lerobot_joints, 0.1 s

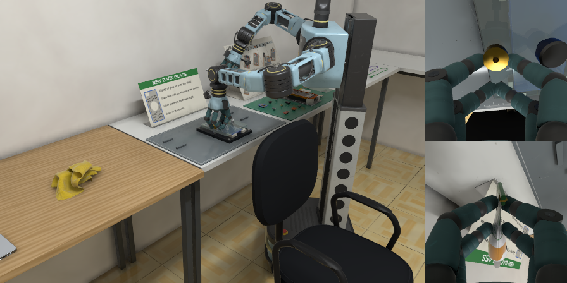R joints 117 53 -118 129 74 -60 -34, 466 -137 152, 44 16 -88, -40 92 -4, 0, tips 19 -4 129, 19 9 129, -19 13 129, -19 -11 130. L joints 77 59 -87 108 -100 84 -86, 452 246 52, 0 0 -100, -71 -71 0, 21, tips 19 18 130, 19 -19 131, -19 -6 126, -19 5 127. Torso joints 663. Base. Camera 301 1733 685, 11 -90 -43, -99 -12 0
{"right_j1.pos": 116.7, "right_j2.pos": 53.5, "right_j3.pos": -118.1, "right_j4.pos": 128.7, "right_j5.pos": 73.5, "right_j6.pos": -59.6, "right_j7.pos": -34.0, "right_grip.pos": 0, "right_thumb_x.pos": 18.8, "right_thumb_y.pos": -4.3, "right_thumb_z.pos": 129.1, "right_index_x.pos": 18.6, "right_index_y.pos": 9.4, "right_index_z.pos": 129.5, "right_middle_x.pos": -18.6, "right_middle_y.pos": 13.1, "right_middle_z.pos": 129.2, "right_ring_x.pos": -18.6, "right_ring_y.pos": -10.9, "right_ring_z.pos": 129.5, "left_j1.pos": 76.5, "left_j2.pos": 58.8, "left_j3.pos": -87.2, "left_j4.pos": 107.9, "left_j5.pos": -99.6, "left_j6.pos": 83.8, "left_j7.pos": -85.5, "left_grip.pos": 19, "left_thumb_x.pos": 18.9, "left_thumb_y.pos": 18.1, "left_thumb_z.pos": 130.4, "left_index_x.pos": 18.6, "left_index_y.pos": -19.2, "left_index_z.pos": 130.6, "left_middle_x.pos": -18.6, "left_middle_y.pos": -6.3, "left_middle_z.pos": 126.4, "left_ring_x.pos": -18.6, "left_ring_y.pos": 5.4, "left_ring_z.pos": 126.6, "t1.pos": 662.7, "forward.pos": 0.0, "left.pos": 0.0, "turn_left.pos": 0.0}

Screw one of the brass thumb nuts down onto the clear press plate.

{"right_j1.pos": 116.7, "right_j2.pos": 53.6, "right_j3.pos": -118.1, "right_j4.pos": 128.8, "right_j5.pos": 73.5, "right_j6.pos": -59.6, "right_j7.pos": -34.0, "right_grip.pos": 0, "right_thumb_x.pos": 19.0, "right_thumb_y.pos": 5.7, "right_thumb_z.pos": 124.1, "right_index_x.pos": 19.6, "right_index_y.pos": -6.6, "right_index_z.pos": 121.5, "right_middle_x.pos": -17.6, "right_middle_y.pos": -4.9, "right_middle_z.pos": 120.2, "right_ring_x.pos": -17.6, "right_ring_y.pos": 7.1, "right_ring_z.pos": 120.5, "left_j1.pos": 78.6, "left_j2.pos": 58.0, "left_j3.pos": -89.2, "left_j4.pos": 105.1, "left_j5.pos": -98.3, "left_j6.pos": 82.9, "left_j7.pos": -122.3, "left_grip.pos": 5, "left_thumb_x.pos": 18.9, "left_thumb_y.pos": 5.1, "left_thumb_z.pos": 126.4, "left_index_x.pos": 18.6, "left_index_y.pos": -0.2, "left_index_z.pos": 123.6, "left_middle_x.pos": -18.6, "left_middle_y.pos": -1.3, "left_middle_z.pos": 124.4, "left_ring_x.pos": -18.6, "left_ring_y.pos": -0.6, "left_ring_z.pos": 124.6, "t1.pos": 662.8, "forward.pos": 0.2, "left.pos": 0.1, "turn_left.pos": 0.0}
